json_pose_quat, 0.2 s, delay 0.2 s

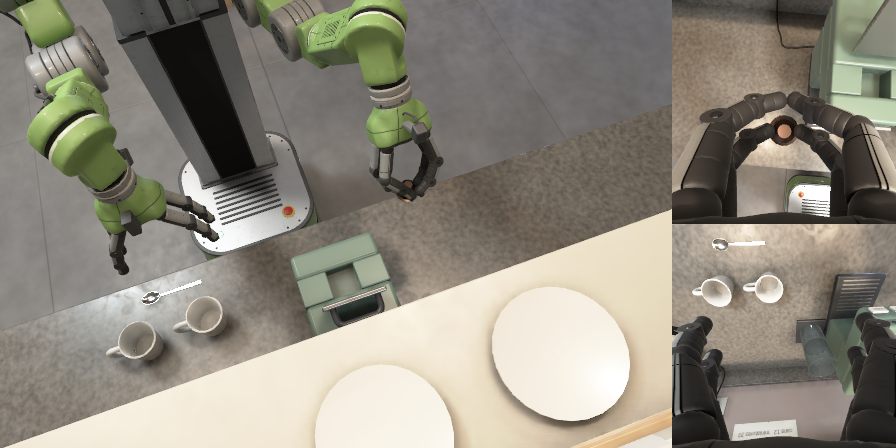R 615 -80 328, 17 6 -98, 0 100 6, 126, tips 18 -74 147, 18 74 147, -18 74 147, -18 -74 147. L 662 318 329, 57 4 -82, 7 -100 0, 0, tips 18 10 143, 18 -5 142, -18 -17 146, -18 18 146. Camera 1020 112 1088, -41 8 -91, 33 94 -6
{"right": {"position": [0.615, -0.080, 0.328], "rotation": [0.083, 0.001, 0.996, 0.030], "gripper": 0.126, "thumb": [0.018, -0.074, 0.147], "index": [0.018, 0.074, 0.147], "middle": [-0.018, 0.074, 0.147], "ring": [-0.018, -0.074, 0.147]}, "left": {"position": [0.662, 0.318, 0.329], "rotation": [0.010, -0.954, -0.033, -0.297], "gripper": 0.000, "thumb": [0.018, 0.010, 0.143], "index": [0.018, -0.005, 0.142], "middle": [-0.018, -0.017, 0.146], "ring": [-0.018, 0.018, 0.146]}}

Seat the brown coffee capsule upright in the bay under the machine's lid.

{"right": {"rotation": [0.083, 0.001, 0.996, 0.031], "index": [0.018, 0.074, 0.146]}, "left": {"position": [0.714, 0.229, 0.331], "rotation": [0.002, -0.953, -0.014, -0.301], "thumb": [0.018, 0.009, 0.143], "middle": [-0.018, -0.004, 0.142], "ring": [-0.018, 0.006, 0.142]}}
